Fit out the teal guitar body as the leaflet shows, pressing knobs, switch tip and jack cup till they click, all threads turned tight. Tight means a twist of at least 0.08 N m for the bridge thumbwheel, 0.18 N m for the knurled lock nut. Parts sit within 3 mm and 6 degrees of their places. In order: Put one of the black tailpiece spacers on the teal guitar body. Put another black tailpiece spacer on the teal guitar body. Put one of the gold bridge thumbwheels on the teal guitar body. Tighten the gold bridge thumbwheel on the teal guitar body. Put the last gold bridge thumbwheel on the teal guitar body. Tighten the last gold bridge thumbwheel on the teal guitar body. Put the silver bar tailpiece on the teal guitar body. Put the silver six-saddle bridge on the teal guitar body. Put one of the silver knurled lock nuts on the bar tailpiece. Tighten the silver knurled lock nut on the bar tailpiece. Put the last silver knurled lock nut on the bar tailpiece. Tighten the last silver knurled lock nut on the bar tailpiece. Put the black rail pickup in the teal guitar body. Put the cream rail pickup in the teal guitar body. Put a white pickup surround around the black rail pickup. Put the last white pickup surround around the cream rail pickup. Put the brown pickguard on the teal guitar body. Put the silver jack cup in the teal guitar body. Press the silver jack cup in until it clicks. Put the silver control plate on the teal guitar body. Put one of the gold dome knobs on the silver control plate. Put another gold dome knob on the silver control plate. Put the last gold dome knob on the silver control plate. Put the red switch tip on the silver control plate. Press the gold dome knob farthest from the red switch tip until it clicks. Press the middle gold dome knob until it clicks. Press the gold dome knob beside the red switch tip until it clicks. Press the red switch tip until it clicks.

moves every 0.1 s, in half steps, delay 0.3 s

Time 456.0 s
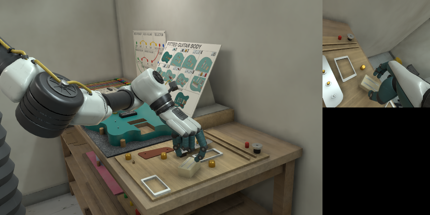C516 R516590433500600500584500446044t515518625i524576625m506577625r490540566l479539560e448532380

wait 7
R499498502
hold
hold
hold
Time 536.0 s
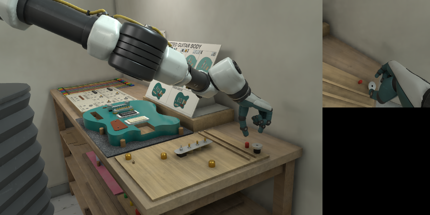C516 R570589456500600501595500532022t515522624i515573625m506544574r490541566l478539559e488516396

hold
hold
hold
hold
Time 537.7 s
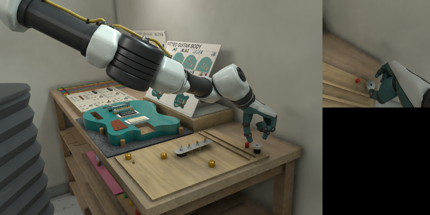C516 R571591455500600500595500531022t515522624i515573625m506544574r490541566l478539559e487519397

R496500500
R496496500
hold
hold
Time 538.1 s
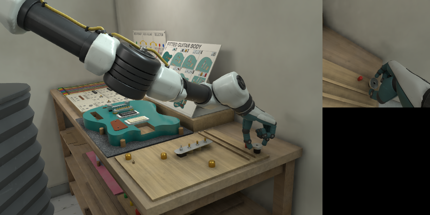C516 R571596455500600500595500531022t515522624i515573625m506544574r490541566l478539559e485523400

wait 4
Rt500504500i500497500
hold
Rt500504500
Rt499503500i499497500
Rt499503500
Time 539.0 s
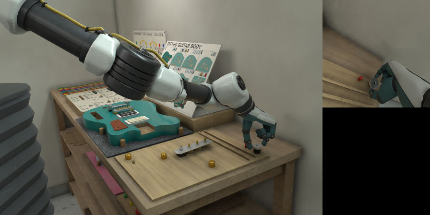C516 R571596455500600500595500531019t516523624i516572625m506544574r490541566l478539559e485523400

Rt500503500i500497500
Rt500501500i500499500
Rt501505499i501495499m500500499r500500499l501500499
Rt501509498i501491498m500500497r500500497l501500497
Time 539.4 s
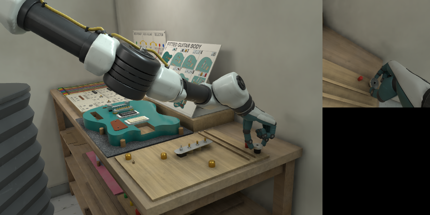C516 R570596455500600500595500531015t515526624i515570625m506544574r490541566l478539559e485523400

Rt501510497i501490498
R496484500t501511497i501490498m500500497r500500497
R496466500m500500497r500500497l500500498
R490442509500498500500t501510498m500500497l500500498
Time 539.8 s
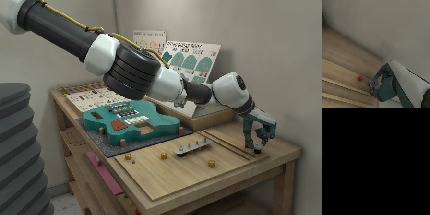C516 R571596455500600500595500531013t515527624i515569625m506544572r490541564l479539558e485523400

R476424524500494500500m500500497r499500497l500500498
R456426546500490500500m500500497r499500497l500501498
R436440566500486500500
R425456576499484502500m500500497r500501497l500501498
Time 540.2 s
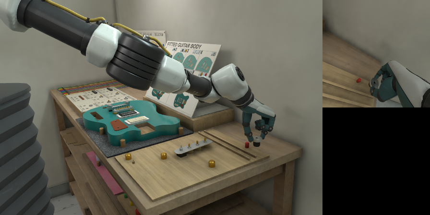C516 R570589456500600500595500532013t515528624i515569625m507544568r491540561l479540555e487517396

R423464582499482502500
R422470584500480500500
R420476583502480501500m500501498r500501499l500501499
R421478581502480501500
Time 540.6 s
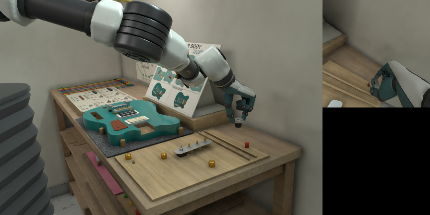C516 R555577472500600500590500543013t515528624i515569625m507544564r490541557l478541552e492505394

R421480581500480500500
R420482583500480500500r500501499
R420484583500478500500
R417486584500476500500
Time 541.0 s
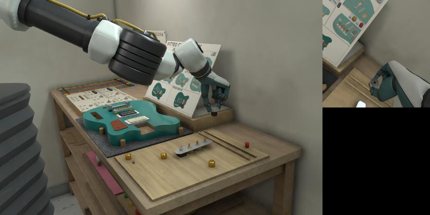C516 R538573489500600500583500556013t515528624i515569625m507545563r490542556l478542551e486520400

R418488582500476500500
R419488580500478500500
R418488577500476500500
R415490578500476500500
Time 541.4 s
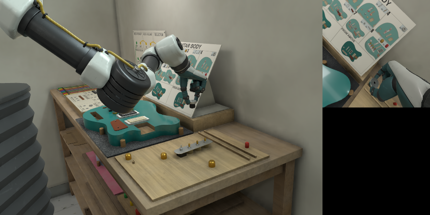C516 R524571504500600500574500567013t515528624i515569625m507545562r490543556l478542551e478533410

R416490577500474500500
R415492578500474500500
R416492577500472500500
R415492574502472501500
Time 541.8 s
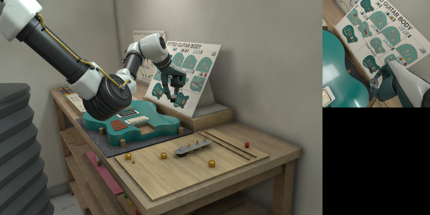C516 R504569523500600500560500580013t515528624i515569625m507545562r490543556l478542551e461545432

R413494573502472501500
R411496572500470500500
R410494570501468498500
R409496567503466499500
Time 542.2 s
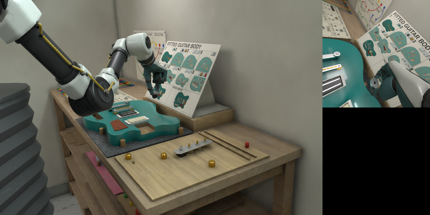C516 R489568537500600500544500590013t515528624i515569625m507545562r490543556l478542551e450547444

R409498567502466501500
R408500565500464500500
R409500563500462500500
R410504555500462500500
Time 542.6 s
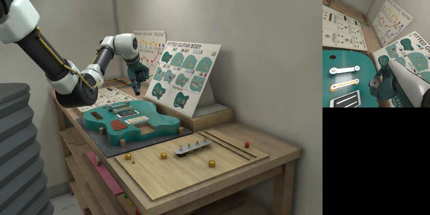C516 R470568552500600500522500598013t515528624i515569625m507545562r490543556l478542551e437545457

R415506548502462501500
R421510540502462501500
R425514532502460501500
R429522523500460500500
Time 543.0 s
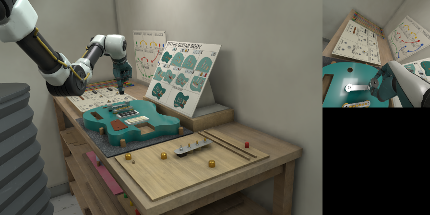C516 R451569564500600499495501600013t515528624i515569625m507545562r490543556l478542551e427539468

R438532512500462500500
R450542504502466501500
R467552496502476501500
R483542495500488500500
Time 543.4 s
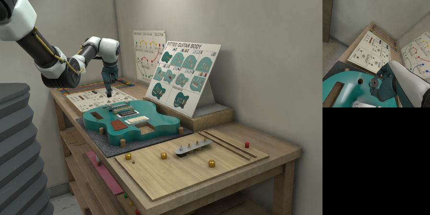C516 R436574571500600499466500594013t515528624i515569625m507545562r490543556l478542551e422533474

hold
hold
hold
R497498497
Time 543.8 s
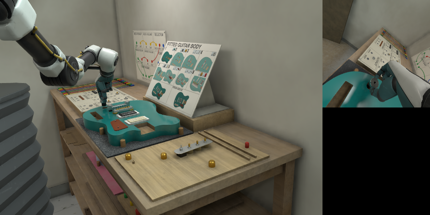C516 R431584571500600499453500588013t515528624i515569625m507545562r490543556l478542551e421532475

hold
hold
hold
hold
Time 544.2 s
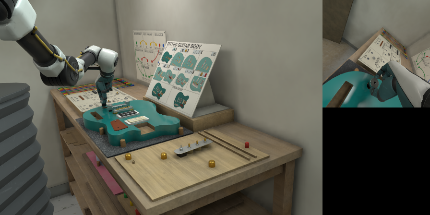C516 R431584570500600500453500588013t515528624i515569625m507545562r490543556l478542551e421532475

hold
hold
hold
R499496497
R501496498
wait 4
R499498497
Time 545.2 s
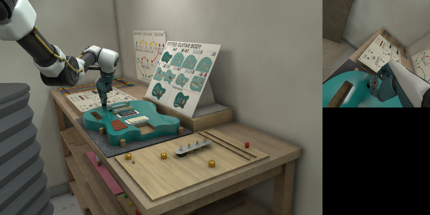C516 R431584570500600500453500588013t515528624i515569625m507545562r490543556l478542551e421532475

R501500498501498498500
R501504498
R498504499
R496506498
R496506498
R497506497
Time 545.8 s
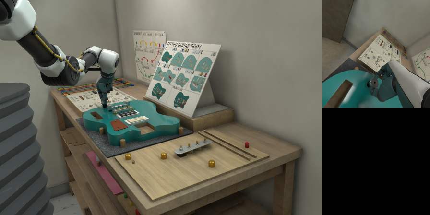C516 R432585570500600500452500588013t515528624i515569625m507545562r490543556l478542551e421532475

R499504497
R498506499
R498506499
R496506498
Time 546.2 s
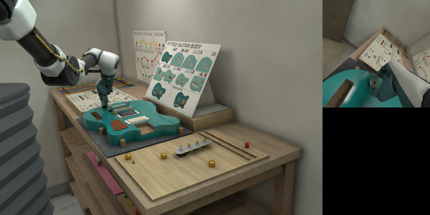C516 R431587570500600500452500588013t515528624i515569625m507545562r490543556l478542551e422532475

R497506497
hold
R498498499
hold
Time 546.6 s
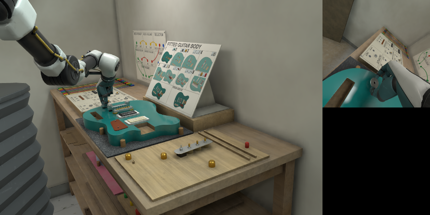C516 R431589570500600500452500588013t515528624i515568625m507545562r490543556l478542551e422532475

hold
hold
Rt501505499i501495499
Rt499500500i500500501
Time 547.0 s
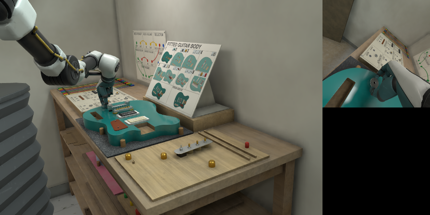C516 R431589570500600500452500588013t515528624i515568625m507545562r490543556l478542551e422532475

Rt500498500i500502500
Rt500496500i500504500
hold
Rt500496500i500501500m500500501r500500501l500500501
Rm500499506r500500503l501498503
